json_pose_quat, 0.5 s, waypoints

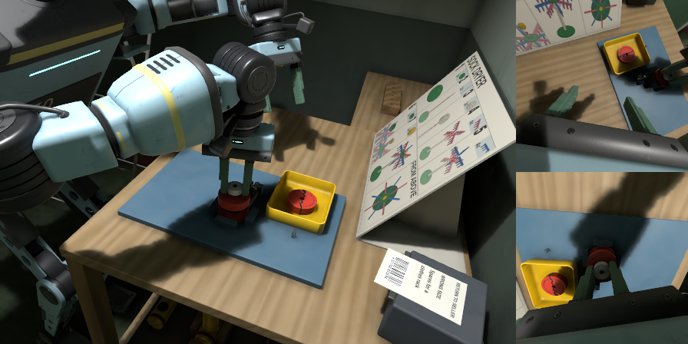R 574 -43 915, 0 0 -100, -94 -34 0, 27. L 575 171 992, 42 -23 -88, -48 -88 0, 83. Camera 774 -502 1317, -27 76 -59, 91 40 10
{"right": {"position": [0.574, -0.043, 0.915], "rotation": [0.000, -0.819, 0.573, -0.002], "gripper": 0.027}, "left": {"position": [0.575, 0.171, 0.992], "rotation": [0.063, 0.938, -0.241, 0.239], "gripper": 0.083}}

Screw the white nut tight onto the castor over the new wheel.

{"right": {"rotation": [-0.001, -0.407, 0.914, -0.004], "gripper": 0.000}}
